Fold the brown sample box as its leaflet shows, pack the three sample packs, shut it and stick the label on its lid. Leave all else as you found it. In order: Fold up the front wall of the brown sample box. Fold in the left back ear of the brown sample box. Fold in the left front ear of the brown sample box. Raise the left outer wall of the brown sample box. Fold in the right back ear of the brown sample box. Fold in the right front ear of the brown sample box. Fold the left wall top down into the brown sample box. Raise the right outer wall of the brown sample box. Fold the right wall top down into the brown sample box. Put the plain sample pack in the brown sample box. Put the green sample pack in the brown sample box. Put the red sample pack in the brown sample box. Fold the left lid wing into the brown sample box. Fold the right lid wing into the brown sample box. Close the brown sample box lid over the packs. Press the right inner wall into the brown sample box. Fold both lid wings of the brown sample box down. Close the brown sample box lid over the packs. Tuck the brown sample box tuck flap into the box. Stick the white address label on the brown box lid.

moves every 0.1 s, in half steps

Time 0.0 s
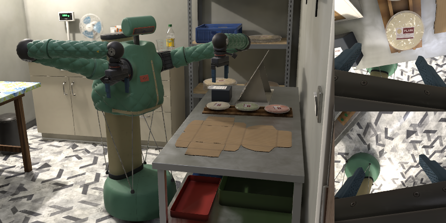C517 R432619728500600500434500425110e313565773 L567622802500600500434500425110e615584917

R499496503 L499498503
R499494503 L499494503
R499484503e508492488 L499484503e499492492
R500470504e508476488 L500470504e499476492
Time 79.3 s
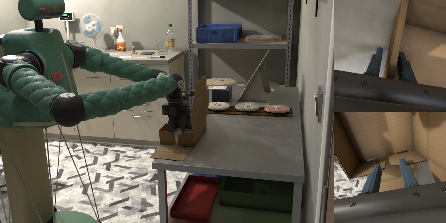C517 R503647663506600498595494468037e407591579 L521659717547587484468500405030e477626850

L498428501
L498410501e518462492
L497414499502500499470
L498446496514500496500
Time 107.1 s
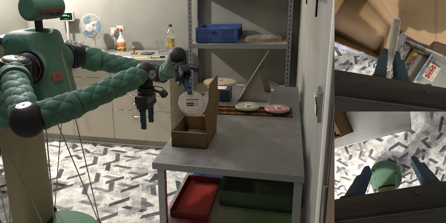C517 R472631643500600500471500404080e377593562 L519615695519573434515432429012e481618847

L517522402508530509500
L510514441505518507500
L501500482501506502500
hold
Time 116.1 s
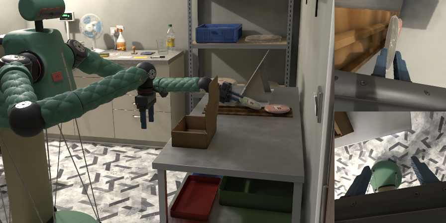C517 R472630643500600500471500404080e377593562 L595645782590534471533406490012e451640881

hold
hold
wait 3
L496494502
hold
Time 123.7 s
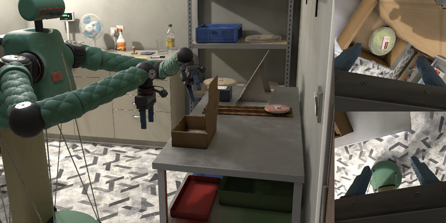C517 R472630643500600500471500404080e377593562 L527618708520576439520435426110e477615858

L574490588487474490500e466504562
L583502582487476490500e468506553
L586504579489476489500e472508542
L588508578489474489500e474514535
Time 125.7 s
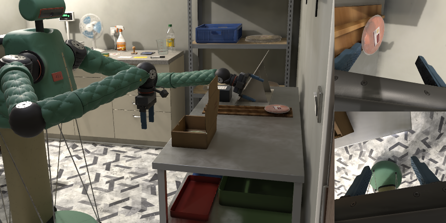C517 R472631643500600500471500404080e377593562 L617633778586534462531406487110e464632869

L494494496500500500500
L497496497
hold
L503502497
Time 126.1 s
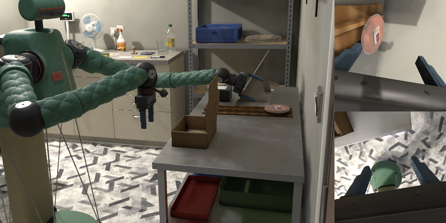C517 R472630643500600500471500404080e377593562 L617633778586534462531406487110e465632868

L519522488500504500500
L536544478500508500500
L544550475500508500500
L542542476
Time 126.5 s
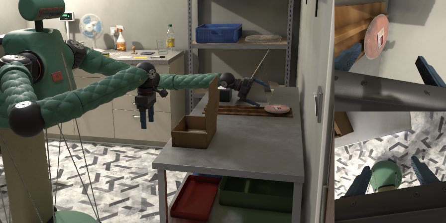C517 R472630643500600500471500404080e377593562 L624641774584534459531406485110e468632862

L535524481500502500500e532490447
L530512483e531486450
L527500486e530486453
L522498484
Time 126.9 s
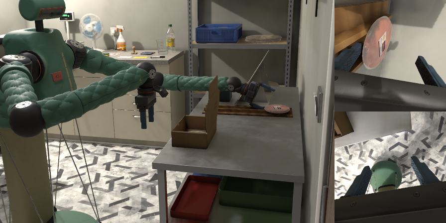C517 R472630643500600500471500404080e377593562 L631645770584534458530406485110e473630855

L511496491
hold
hold
L496496500500500500460
L496496500500500500460
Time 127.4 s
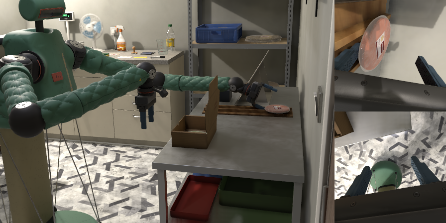C517 R472630643500600500471500404080e377593562 L633645769584534458531406485110e474629853

L497496499500500500460
L497496499500500500460
L496496500500500500460
L496496500500500500460
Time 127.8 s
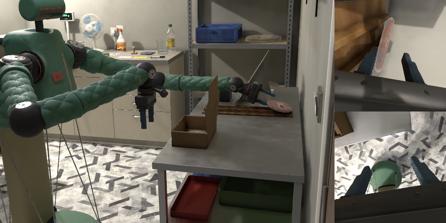C517 R472630643500600500471500404080e377593562 L633645769584534458531406485039e474629852

L496496500500500500461
hold
hold
hold
hold
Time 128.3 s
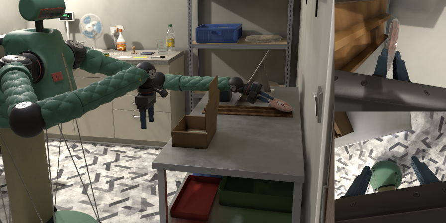C517 R472630643500600500471500404080e377593562 L633645769584534458531406485012e474629853

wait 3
L495494498
L494494496
hold
hold
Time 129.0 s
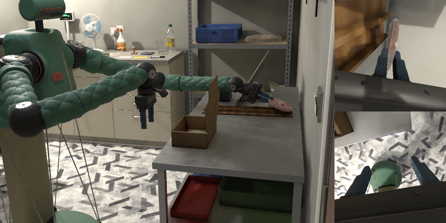C517 R472630643500600500471500404080e377593562 L633645769584534458531406485012e474629853

hold
L486452504
L471408508502502499500
L449394513503506501500e496458543
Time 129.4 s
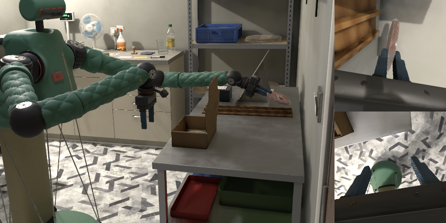C517 R472630643500600500471500404080e377593562 L629634770584535458531406484012e474627856

L429410513503512503500
L418420516506514504500
L410428514506516504500
L409430511506518504500
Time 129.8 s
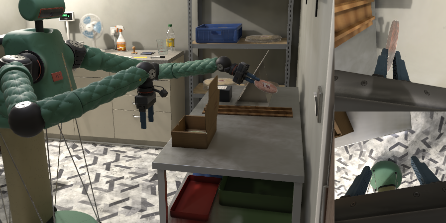C517 R472630643500600500471500404080e377593562 L612618773578539451532408477012e468619872

L407428511507518506500e478458555
L405430508507518506500e478458551
L402432500507518506500e478464544
L401440488507518506500e482470534
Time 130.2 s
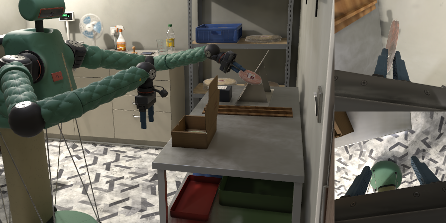C517 R472630644500600500471500404080e377593562 L592604774570545444532411468012e462610885

L398444476507518506500
L397454461509520505500
L399460452509520505500
L402470439507518506500
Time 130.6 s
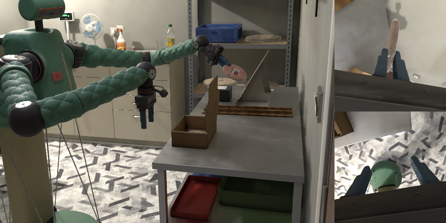C517 R472630643500600500471500404080e377593562 L572596766560551439531414458012e458604891

L401476431507518506500
L406482427507518506500e518496481
L408484426507518506500e525496472
L408486422507518506500e528498469
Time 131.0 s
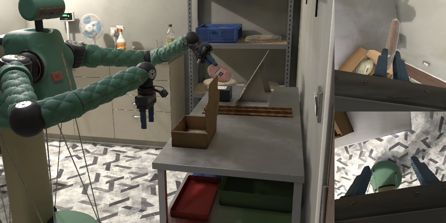C517 R472630643500600500471500404080e377593562 L555593754551556435529418451012e460602889

L412490420507518506500
L416494416507518506500
L420504410507518506500
L431514403507518506500
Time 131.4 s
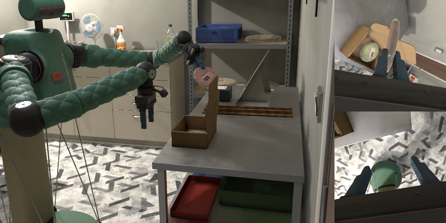C517 R472630643500600500471500404080e377593562 L536594734539563432525422442012e467603881

L441522403507518506500e547516426
L454532402507518506500e546518419
L465540402507518506500e545522416
L474546403506518504500
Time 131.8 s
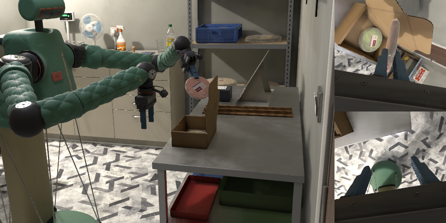C517 R472630643500600500471500404080e377593562 L527602713527568432520427435012e476606866

L479548405506516504500
L483550405506516504500
L483552403506516504500
L483552405507516506500e528522403
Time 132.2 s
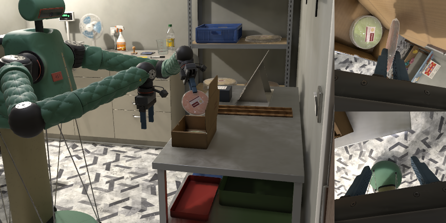C517 R472631643500600500471500404080e377593562 L524614692516572433515431429012e483611847

L485546413506514504500e523518412
L489528444503510503500
hold
L498494505
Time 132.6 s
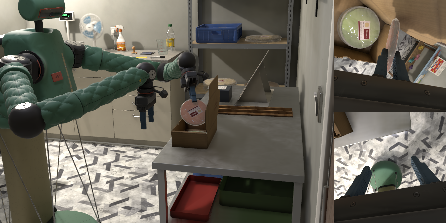C517 R472631643500600500471500404080e377593562 L523619682511574434512433427012e486613836

hold
hold
hold
L501498502
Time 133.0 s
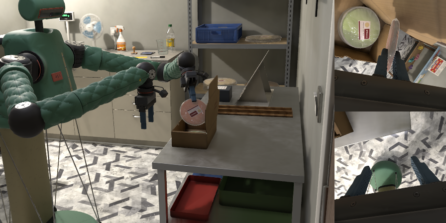C517 R472630643500600500471500404080e377593562 L522619682511574434512433427012e486613836

hold
L500496504
hold
hold
hold
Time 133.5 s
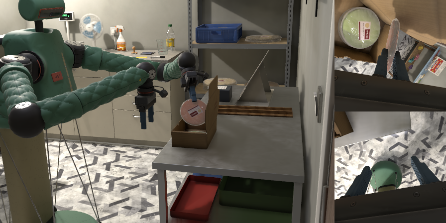C517 R472630643500600500471500404080e377593562 L523619682511574434512433427012e486613836

L499528503
L500558504
L498562505
L500544504
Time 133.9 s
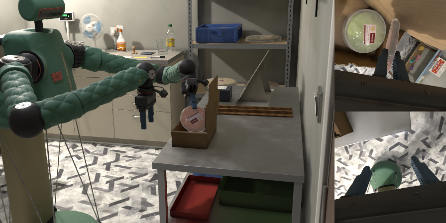C517 R472631643500600500471500404080e377593562 L523629682511574434512433427012e484618837

L497532503
L497524503500500500540
L497514508500500500540e498506501
L498506512500500500540
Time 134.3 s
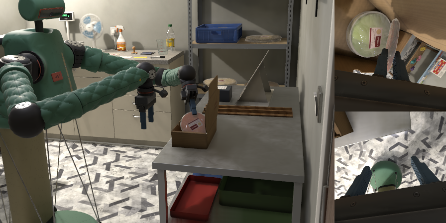C517 R472630643500600500471500404080e377593562 L523635683511574434512433427016e483621838

L498506512500500500540
L497512508500500500540
L498518505498500501540
L497522503498500501533
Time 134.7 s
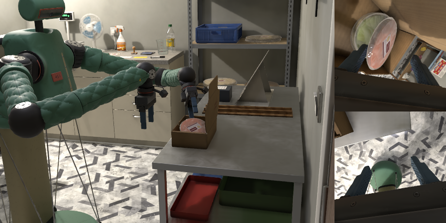C517 R472630643500600500471500404080e377593562 L523637684511574434512433427088e482622840

L497528503
L498530505
L497526519
L494520531
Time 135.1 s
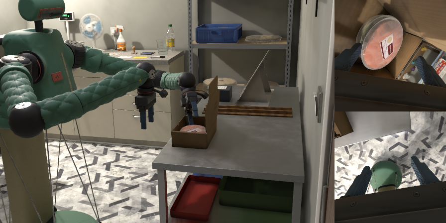C517 R472631643500600500471500404080e377593562 L522644686511574434512433427110e480625841

L493508525
L496500510
hold
hold
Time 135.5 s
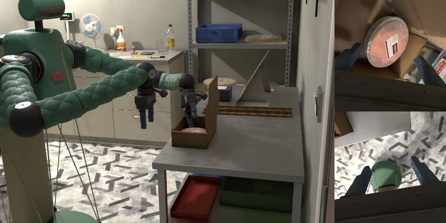C517 R472630643500600500471500404080e377593562 L522646688511574434512433427110e479626844

L497454514500500500460
L495410528499500498460e511458511
L496388532501500497460e514448513
L495392528501504497460e514452507
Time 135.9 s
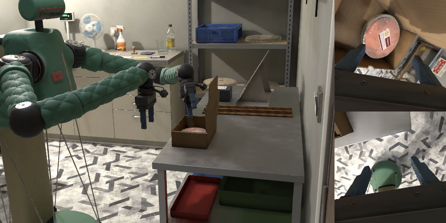C517 R472630643500600500471500404080e377593562 L521632693511574434511433427085e481619847

L504406524501514491460
R503494501500498500460 L510424519500524485473
R518474506501484497500 L513448516499530483500
R533450512502470495500 L515458515498532481500
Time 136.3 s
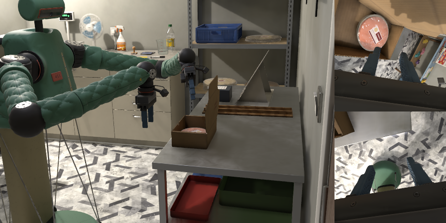C517 R473629643500600501476501403054e378593562 L523615696508573432494433426040e482611849

R541438515504462494500 L515468515500532480500
R543436514504460494500 L516466517500532480500
R542440512504462494500 L516470517500532480500
R546442515503462492500 L518474516500534480500
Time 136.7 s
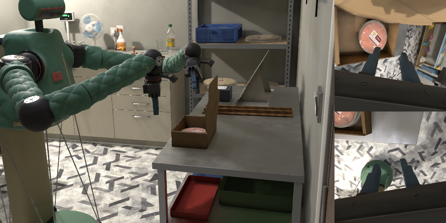C517 R483616646504600504504504400040e385589565 L527609700502573431467435431040e483609850

R548448516503462492500 L520478517500532480500
R553450517504460494500 L523478518500532480500
R555452516504462494500 L524482520498532481500e506494489
R556454515506462493500 L524486520498532481500
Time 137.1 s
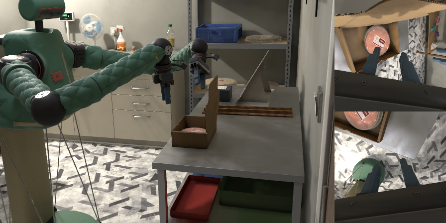C517 R494606649506599509532506405040e394586570 L532606703496573431443442442040e483607849

R557456517506462493500 L525486524500532478500
R557458517503462492500e554488536 L525486522500532478500
R557456517503462492500e555480537 L526486521500532480500
R557456517503462492500 L526486521500532480500
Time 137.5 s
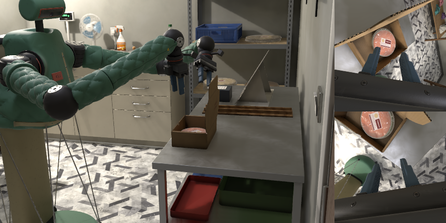C517 R506598652508599514557507418040e403582576 L538604708490573433424451458040e484606848

R557458517504462494500 L525486522500532480500
R557458517504462494500 L525488522500532480500
R557458517506462493500 L526488521502532480500
R557464517505462491500 L526490521501532478500
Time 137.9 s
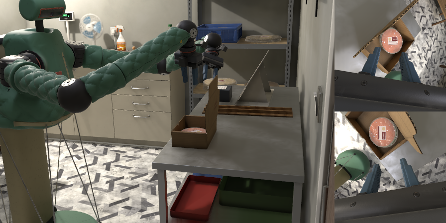C517 R518590655507598519576507435040e413579584 L543602712486575435411462475040e485604846

R561472515503462492500 L525492522500532478500
R564482518503462492500 L525496522500532480500
R565492520503462492500 L524502520500532480500
R559500516504466494500 L523508518500532480500
